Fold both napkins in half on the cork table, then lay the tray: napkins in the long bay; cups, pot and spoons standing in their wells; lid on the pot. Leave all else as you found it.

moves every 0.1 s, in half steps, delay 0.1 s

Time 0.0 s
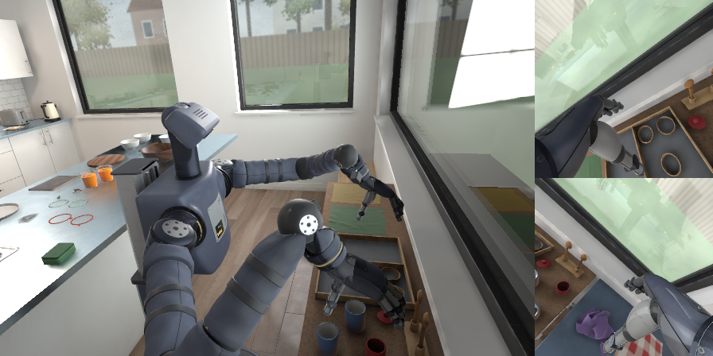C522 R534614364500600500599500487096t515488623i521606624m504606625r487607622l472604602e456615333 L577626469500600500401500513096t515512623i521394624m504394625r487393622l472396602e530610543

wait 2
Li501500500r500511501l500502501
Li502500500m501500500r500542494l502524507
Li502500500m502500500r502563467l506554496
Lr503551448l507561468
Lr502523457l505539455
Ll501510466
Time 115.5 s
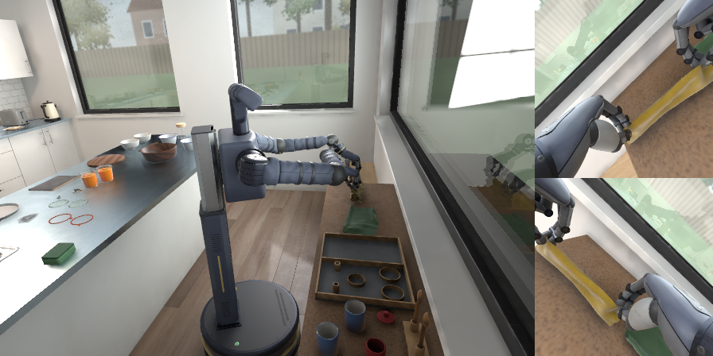C522 R597673628514599499598486490000t515543622i523555624m506555623r490543556l478542551e559622550 L611673675513599494411514544000t516458623i524446625m506446624r490457556l478458551e508635707

R457536509 L455536512
R457534509 L457534511
R459532509e486538511 L461532509
R461530511 L461530509
R465528508 L463528508
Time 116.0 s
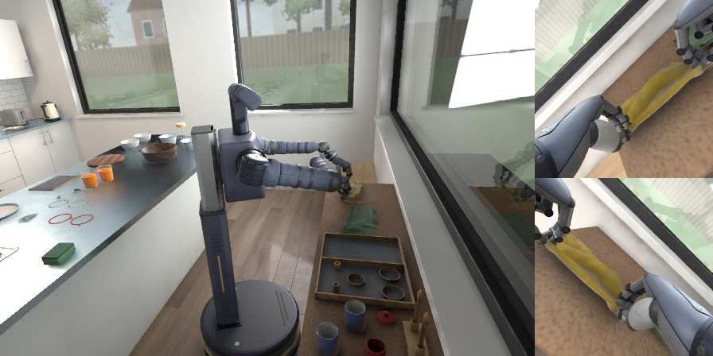C522 R586683631514599499598486490000t515543622i523555624m506555623r490543556l478542551e556630553 L599683678512599494411514544000t516458623i524446625m506446624r490457556l478458551e497638713

R479516506 L479518506
R492506501 L494506501
hold
hold
hold
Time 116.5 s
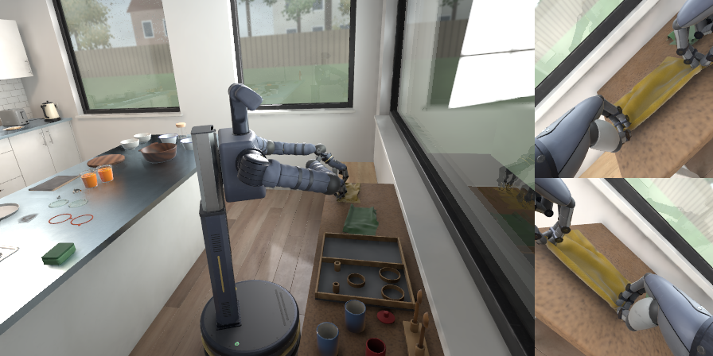C522 R582686632514599499598486490000t515543622i523555624m506555623r490543556l478542551e555633555 L595686679512599494411514544000t516458623i524446625m506446624r490457556l478458551e492638715

hold
hold
Lt500499499i500500499m500499499r500501502l501501501
Lt500509501i500492501m500490501r500501504l501502503
Lt499517501i500486500m500485501r500503507l501502507
Lt499516502i500487501r500502507
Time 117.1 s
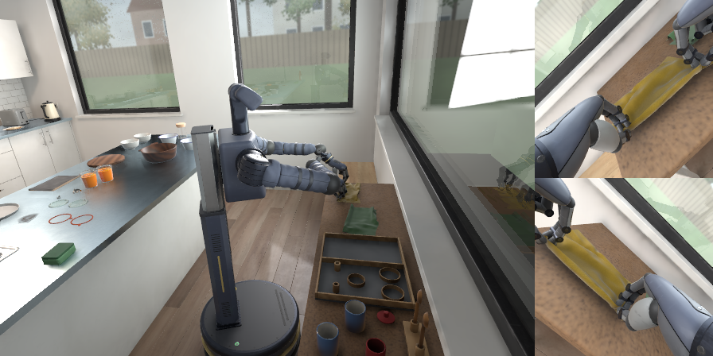C522 R582686632514599499598486490000t515543622i523555624m506555623r490543556l478542551e555633555 L595686679512599494411514544000t516459623i524444625m506444624r490458558l479460553e492638714

hold
Ll500500502
Lr500500502
hold
hold
hold
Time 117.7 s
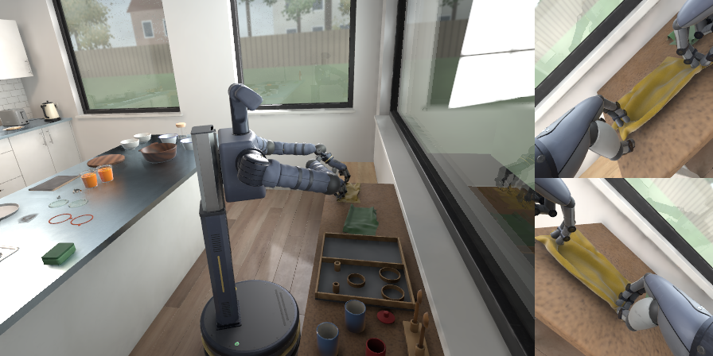C522 R582686632514599499598486490000t515543622i523555624m506555623r490543556l478542551e555633555 L595686679512599494411514544029t515475625i524431626m506431625r490460566l479461559e492638714

hold
L492486501503500506500
L488472502506500509500t500503500i500497500m500497500
L504464497506500511500t500505500i500495500m500494500
L525466492504500511500i500495500
L541472489504500510500
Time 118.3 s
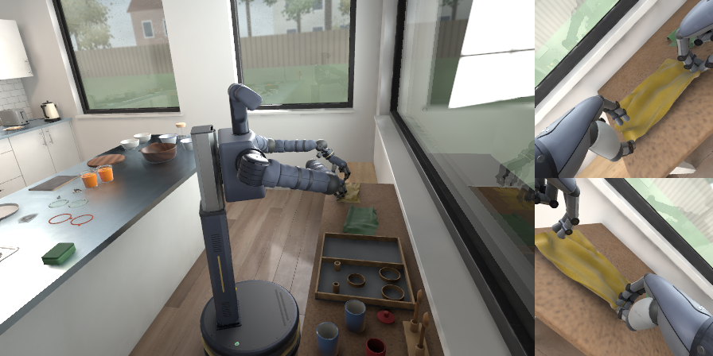C522 R582686632514599498598486490000t515543622i523555624m506555623r490543556l478542551e555633555 L595680679506600497410507544036t515479625i524428626m506427625r490460566l479461559e494636715

L545482488503500508500
L543492489
L537500490502500502500
L521504494
L508500497
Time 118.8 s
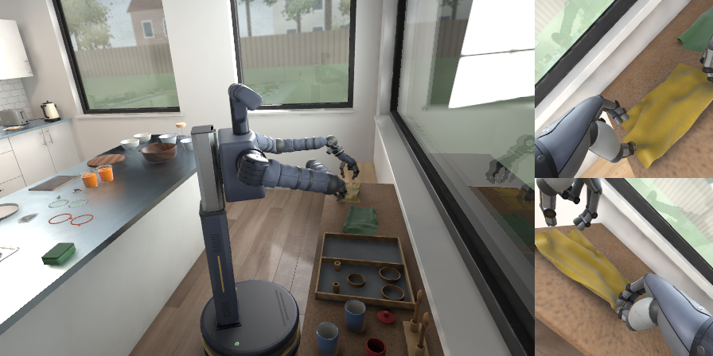C522 R582686632514599498598486490000t515543622i523555624m506555623r490543556l478542551e555633555 L606677677501600499410501544040t514480625i524426626m506425625r490460566l479461559e507635708

hold
hold
L505520503t501495500i500505500m500504500
L507540507498500498500i500506500m500505500
L505544503497500496500
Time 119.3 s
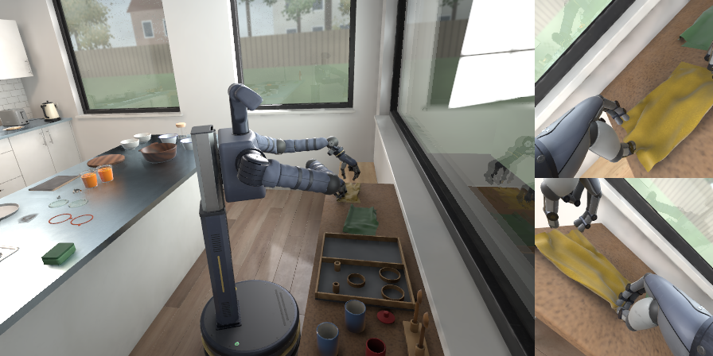C522 R582686632514599499598486490000t515543622i523555624m506555623r490543556l478542551e555633555 L607680677501600499410501544035t515478625i524428626m506427625r490460566l479461559e508636707

L502536502t500495499i500502499m500501500
L500528500t500499500m500502500
L498520500
Lt500502500
L500504500t500498500i500502501m500503500
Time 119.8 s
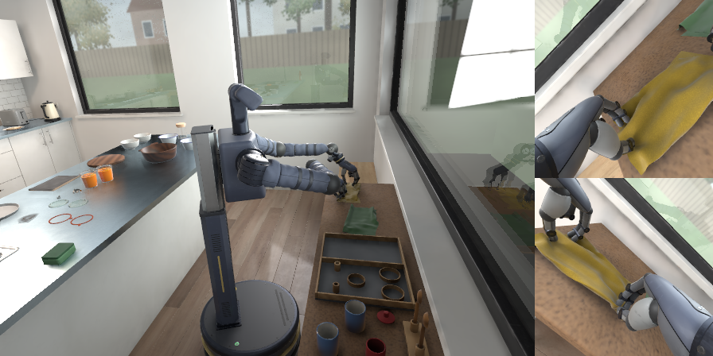C522 R582686632514599499598486490000t515543622i523555624m506555623r490543556l478542551e555633555 L607688677503600498410503544028t515474625i524432625m506431625r490460566l479461559e507640705

L504502499500500498500t500493498i500501500m500503499r500500499
L506502497497500496500t501480494i499508498m500508497r500500498l500500498e498498502
L506502497497500496500t503469488i498514495m500514494r500500497
L506500499499500496500t503473489i498514496m500513495r500500497l501500497
L506498499t502484493r500500497
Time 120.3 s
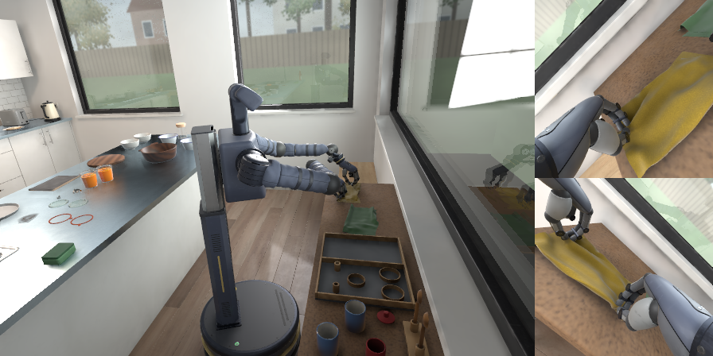C522 R582686632514599499598486490000t515543622i523555624m506555623r490543556l478542551e555633555 L608689677505600497410505544000t516453618i522441623m506443621r490460564l479461558e507639705

Lt502490496m499505499r500500497l501499498
Lt501494498i500506498m499504499r500500497l500500498
Lt500499501i500504500m500502501r500500497l500500498
Lt500503502i500503500m501500501r500500497l500500498
Lt499505503i500502500m501499501l500499498
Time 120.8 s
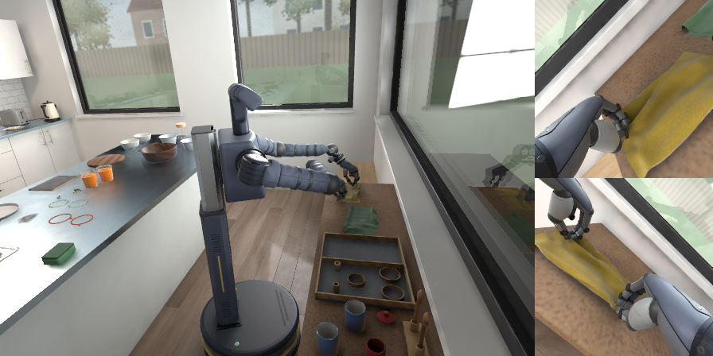C522 R582686632514599499598486490000t515543622i523555624m506555623r490543556l478542551e555633555 L609688677505600497410506544000t517452619i523440624m506444623r491460559l479461554e508640705

Lt499506503m500499501r499499498l500499498
Lt499505502i500500501m500499501r499498499l500499499
Lt499505502i500499501m500499501r499498500l500499501
Lm500499501r500499502l500500502
Lt500503501i500499500r500500503l500501503
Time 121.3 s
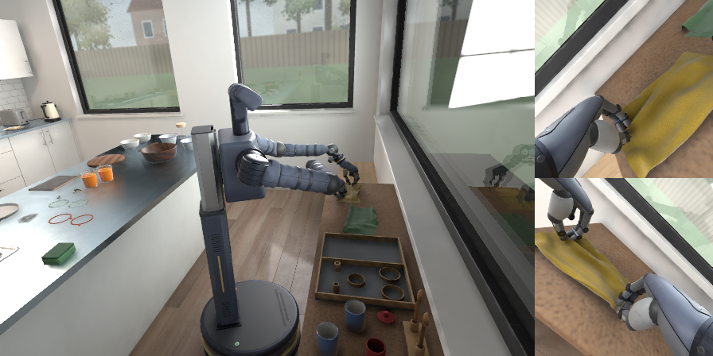C522 R582686632514599499598486490000t515543622i523555624m506555623r490543556l478542551e555633555 L609688677505600497410506544003t515460623i523441625m506442624r490459558l478459553e508640705

Lr500501503
Lt500501500r500501503l501501503
L500500500497500496500t500496499i500502499m500502499r500500502l501500501
L502500500497500492500t501492498i500505499m500504499r500499499l501499499
L502500500496500490500m500504498r500500497l500499498
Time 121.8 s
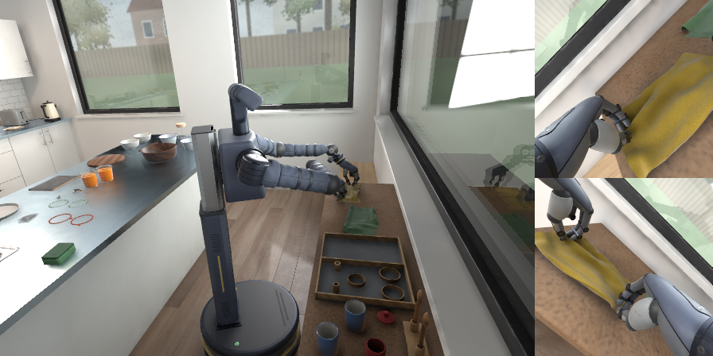C522 R582686632514599499598486490000t515543622i523555624m506555623r490543556l478542551e555633555 L609688677507600496410508544002t515459623i523441624m506442624r490459562l479460556e507640705

L500498500496500490500r500500497l500500498
L500498500497500494500t500495498i499503499m500503499r500499497l500500498
L500498500r500499497l500499498
L504492497l500499498
L506482497r500499498l500499498
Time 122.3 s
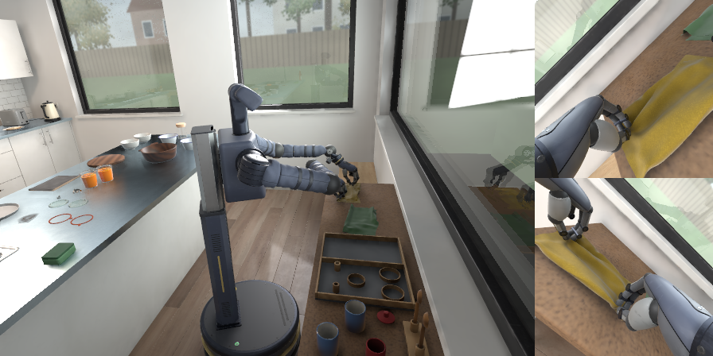C522 R582686632514599499598486490000t515543622i523555624m506555623r490543556l478542551e555633555 L609688677512599494411514544000t516456622i523443624m506445624r490458557l478459553e505641706

L508476499
L510476498
L506486497
L502494500
hold
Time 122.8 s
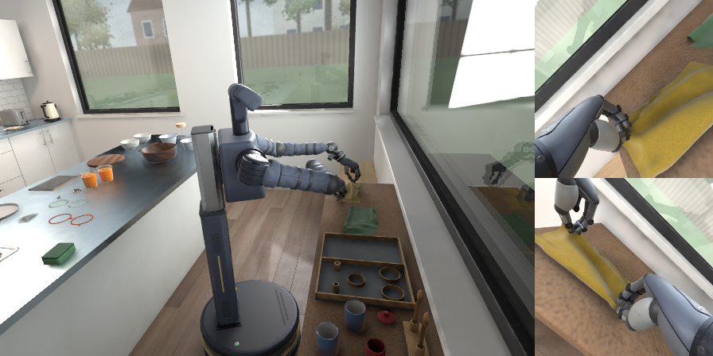C522 R582686632514599499598486490000t515543622i523555624m506555623r490543556l478542551e555633555 L611683676512599494411514544000t516456622i523443624m506445624r490458556l478458551e507639706

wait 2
Rt501500500i499500500m500502500r500500501l501499501
Rt500490502i500508501m500509502r500497503l500500503
Rt500483502i500513501m500514502r500497507l500498504
Rt499483502i501513501r500499508l501498507
Rr500500506l501498505
Ri500503500l501499504
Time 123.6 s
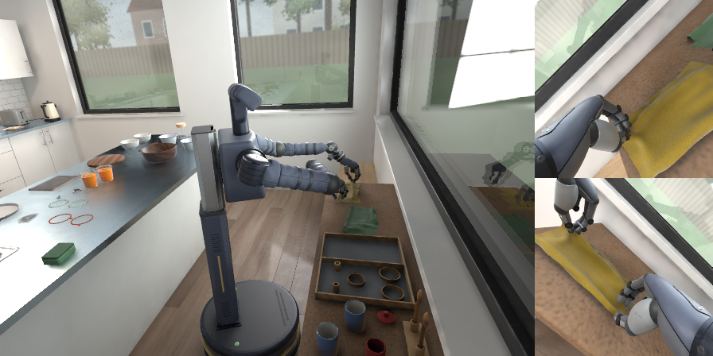C522 R582686632514599499598486490023t515529624i523567626m506567625r490540563l478540556e555633555 L611683676512599494411514544000t516456622i523443624m506445624r490458556l478458551e507639706

hold
Rl500500501
hold
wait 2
R481492505 L513496496497500496500
R463482508t500497500i500503500m500504500 L529494491497500492500
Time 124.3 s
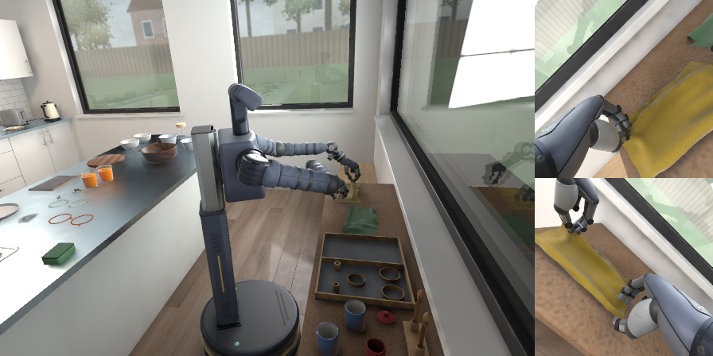C522 R581686632514599498598486489030t515524625i523569626m506569625r490540566l479539560e555633555 L612683676513599494411514544000t516456622i523443624m506445624r490458556l478458551e507639706

R467472508501500504500t500494500i500506500m500507500 L536496488494500489500
R480466503501500508500 L538498487494500487500
R490464504501500508500 L540502487493500485500
R498466500499500508500 L539504489493500483500
R506472499499500508500 L523514494491500483500
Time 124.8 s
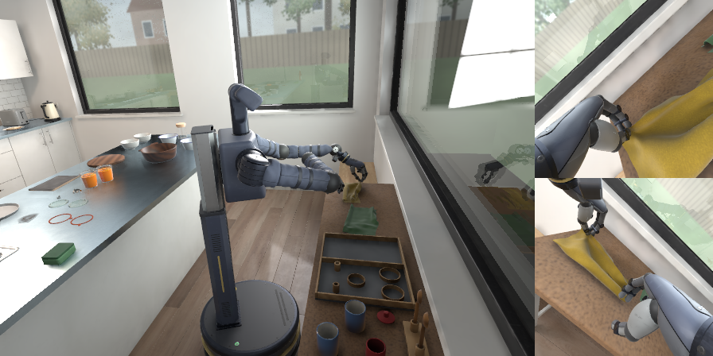C522 R575678634509600499599491489042t515519625i524575626m506576626r490540566l479539560e555632556 L622683673524596488414527543000t516456622i523443624m506445624r490458556l478458551e512642700

R514478498501500508500e509482490 L506518499493500485500
R519488495501500508500e509480492 L489518504496500489500
R521494494e509480490 L479512506
R519498495500500502500e507482493 L475508506498500498500
R515498495e506484497 L476504504
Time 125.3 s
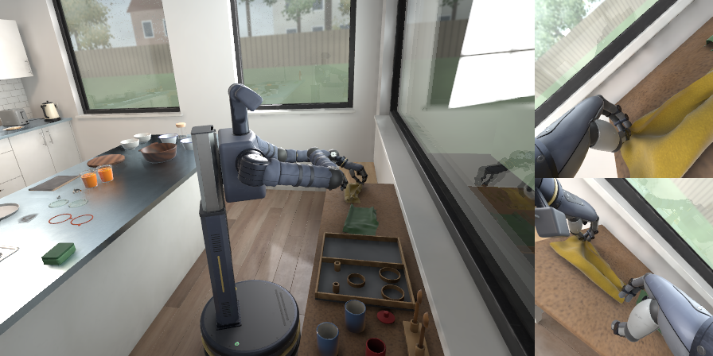C522 R579674633503600500599497489042t515518625i524575626m506576626r490540566l479539560e557627555 L622686673533593484417537541000t516456622i523443624m506445624r490458556l478458551e509647700

R510498496e504488497 L484502503
R504500499
hold
L500500500
hold
hold
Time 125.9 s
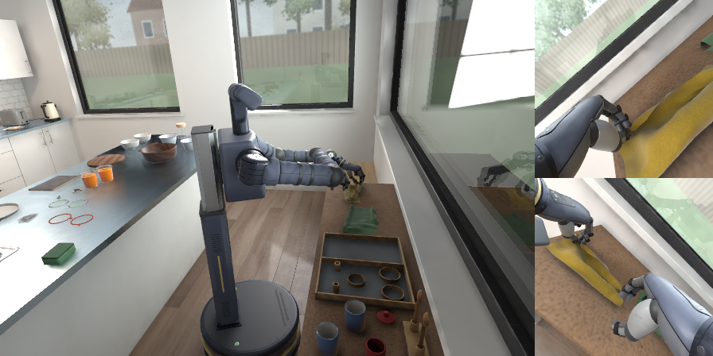C522 R581674633503600500599497489042t515518625i524575626m506576626r490540566l479539560e558625554 L619687674533593483417537541000t516456622i523443624m506445624r490458556l478458551e506647702

hold
L500500502
hold
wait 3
L502498498505500507500t500497499i500502499m500501499
L506494497509500517500t500503500i500499500m500498500r500501502l501501503
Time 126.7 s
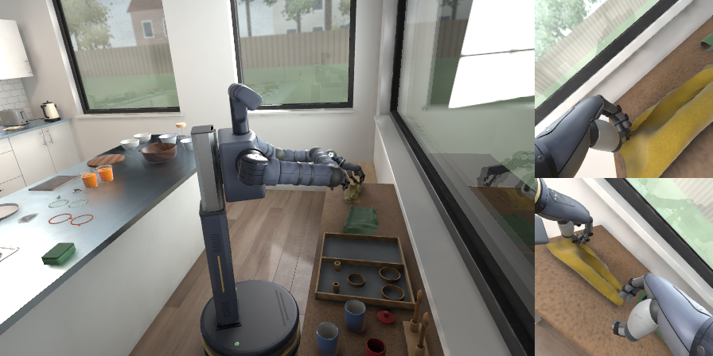C522 R581674633503600500599497489042t515518625i524575626m506576626r490540566l479539560e558625554 L619687674532593483416536541000t516456622i523443624m506445624r490458556l478458551e506647702

R500500498 L508492497510500523500t499516502i501490501m500488501r500502505l501503505
L508492497512500524500t499519502i500488501m500486502r500502509l500502504
L506492499512500520500
L504490499506500513500l500500502
L502494498503498508500r500500502
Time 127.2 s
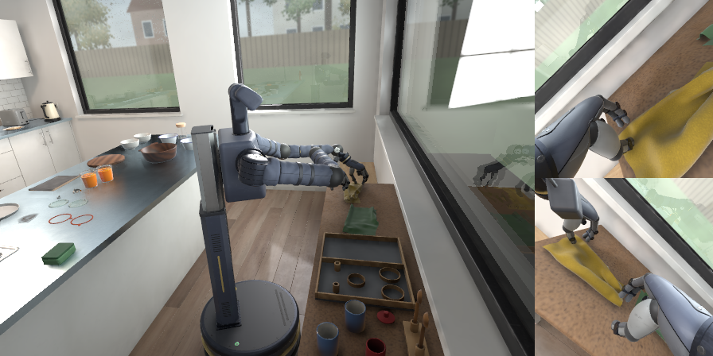C522 R581674632503600500599497489042t515518625i524575626m506576626r490540566l479539560e558625554 L620685674513599493411515544028t515475624i523432625m506431625r490460565l478461556e515640699

hold
Ll501500502
hold
R502500500 L500496500
R508500499500498500500 L500482500503498504500l500500501
R516500499500496500500 L496464501503496508500t500505500i500495500m500496500
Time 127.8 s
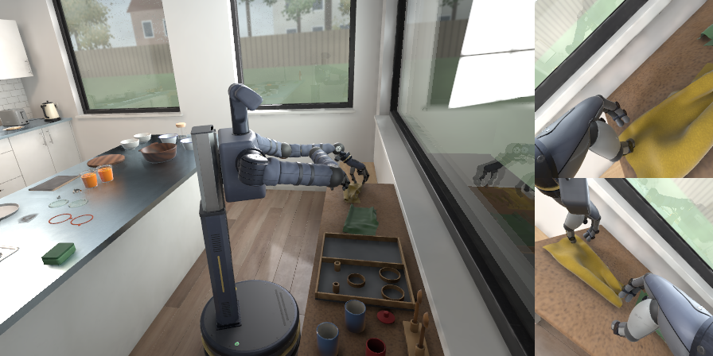C522 R581674632503600500599497490042t515518625i524575626m506576626r490540566l479539560e558625554 L620684674512599494411513543029t515475624i523431625m506431626r490460566l479461559e515640699

R526500498500496500500 L484458503504496510500t500507500i500493500m500493500
R532502497500496500500 L471462507504496510500
R532502497 L453476512503498508500e470482536
R530504499 L440488516503500506500
R526504500 L442494514503500506500
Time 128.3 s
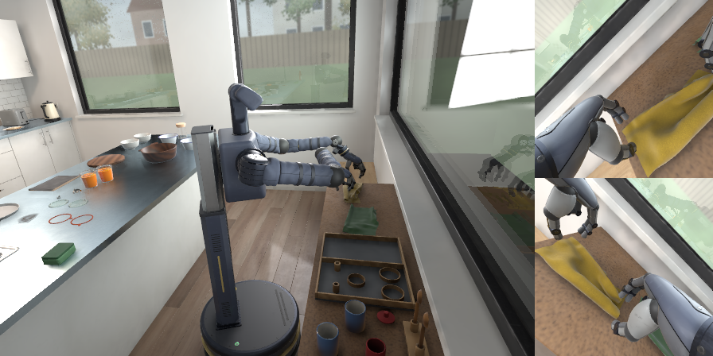C522 R589674632503600500600497493042t515518625i524575626m506576626r490540566l479539560e558624553 L612676676505600498409505541043t515482624i523424625m506424626r490460566l479461559e513635704

R520502499 L453496510
R512502498 L474498504
L492500501
hold
hold
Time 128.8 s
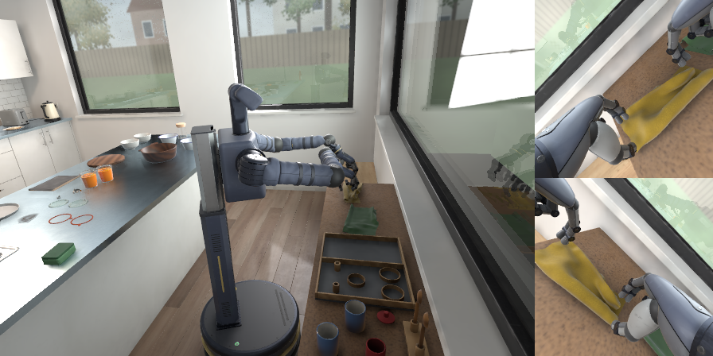C522 R592675632503600500600497493042t515518625i524575626m506576626r490540566l479539560e558624553 L604675678503600499409503541043t515482624i523424625m506424626r490460566l479461559e505634710

hold
hold
L500500498
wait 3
R504502499500506500500t500506500i500495500m500495500
R510504500500514500500
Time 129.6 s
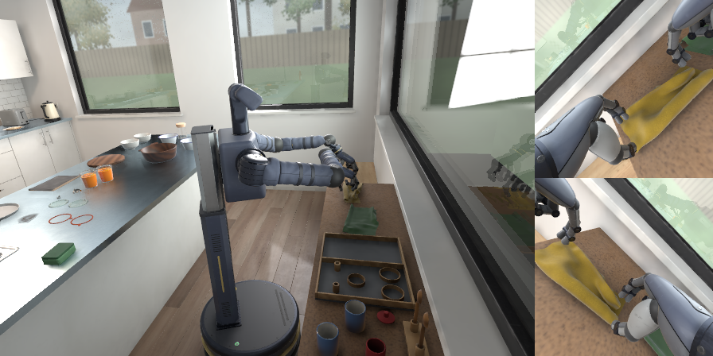C522 R592675632503600500600497492042t515518625i524575626m506576626r490540566l479539560e558624553 L604675678503600499409503541043t515482624i523424625m506424626r490460566l479461559e505634710

R516508499500522498500t500506500i500494500m500495500
R520510499500528498500t500504500i500495500m500495500
R520510499500528498500t501504499i500497499m500497499l500500499e491496532
R520510499500528498500t500502500i500498500m500497500l501500500e489498532
R518508499500524498500t500503499i500498499m500498499
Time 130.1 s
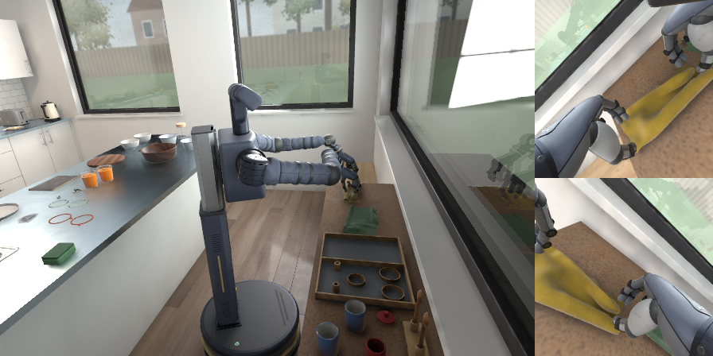C522 R597677631504600499595496470026t515527624i523567625m506568625r490540566l479539559e556625559 L604675678503600499409503541043t515482624i523424625m506424626r490460566l479461559e505634710

R512506500500518498500t500499500i500501500m500501500
R506504499500510498500t500499500i500500501m501500500
Ri500501501m500500501
hold
hold
R500516500
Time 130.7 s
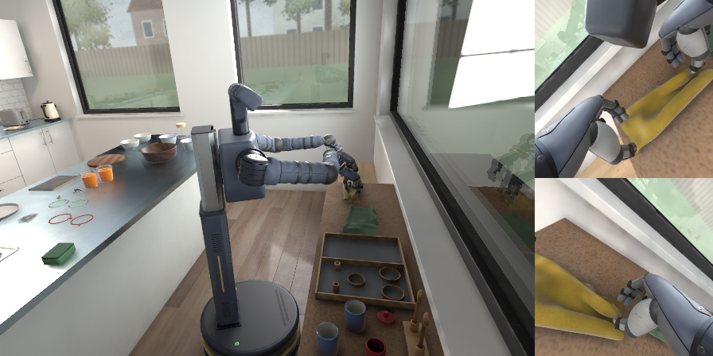C522 R600679631505600498591495459025t515527624i524567626m506567626r490540566l479539560e554625564 L604675678503600499409503541043t515482624i523424625m506424626r490460566l479461559e505634710

R500532500
R500536500
R500528500
R500518500
R500508500
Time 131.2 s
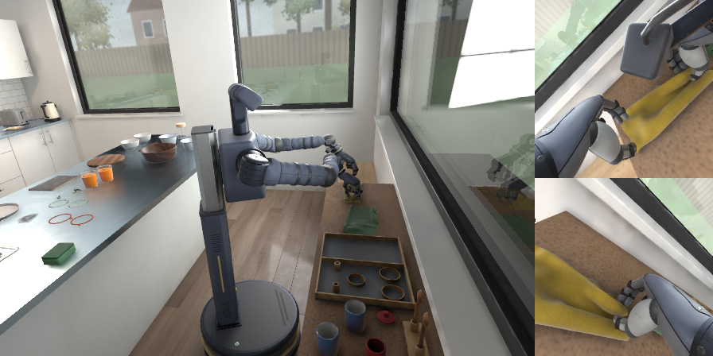C522 R600686631504600498591495459025t515527624i524567626m506567626r490540566l479539560e553629565 L604675678503600499409503541043t515482624i523424625m506424626r490460566l479461559e505634710

hold
hold
hold
R500502498500500498500t500504501i500494500m500494500
R498502498497500496500
R498502500497500494500t500505500i500493499m500494499
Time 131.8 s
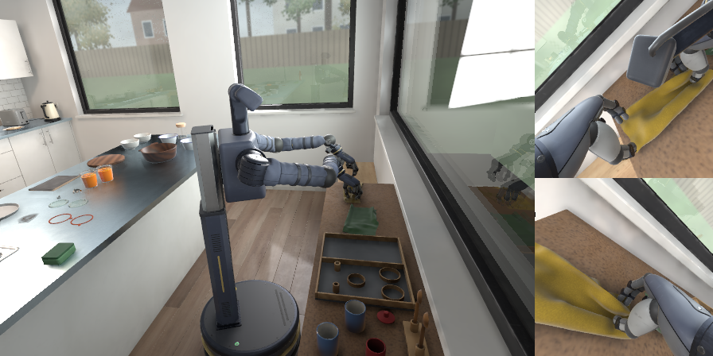C522 R600687631505600498591494459024t515527624i524566626m506566626r490540566l479539560e552630565 L604675678503600499409503541043t515482624i523424625m506424626r490460566l479461559e505634710

R498500502497500492500t500506499i500493499m500494499
R498500500496500490500t500506500m500495500
R498500500497500492500t500505500i500496500m500495500
Rt500504500i500496500m500495500
R500500500500500498500t500505500m500495500
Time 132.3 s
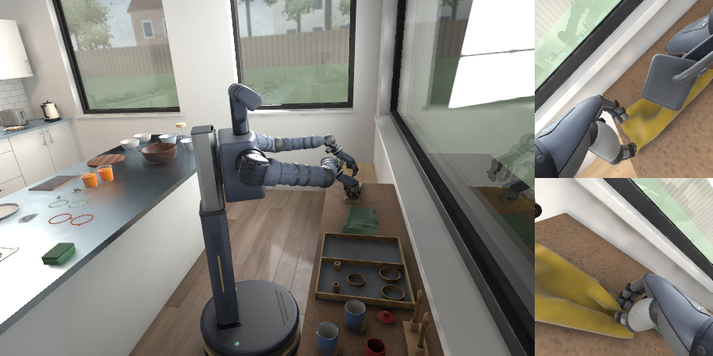C522 R599687631512599495591487460006t515535625i524556625m506556625r490540566l479539560e552630566 L604675678503600499409503541043t515482624i523424625m506424626r490460566l479461559e505634710

Rt500505500i500496500m500495500
Rt500505500i500495500m500495500
Rt500507499m500494499
Rt500508499i499493499m500494499
Rt500508498i499496499m500496498
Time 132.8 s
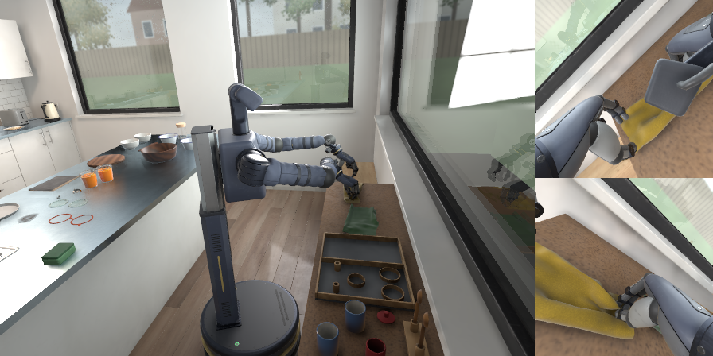C522 R600687631513599495590486460000t515538626i524552626m506552627r490540566l479539560e552630566 L604675678503600499409503541043t515482624i523424625m506424626r490460566l479461559e505634710

Rt501513496i498494498m499493496r500501498l500501498
Rt501519494i497492497m499490495r500500497l500500497
hold
R500498498i498492497r500500497l500500497
R500488498497494494500r500500497
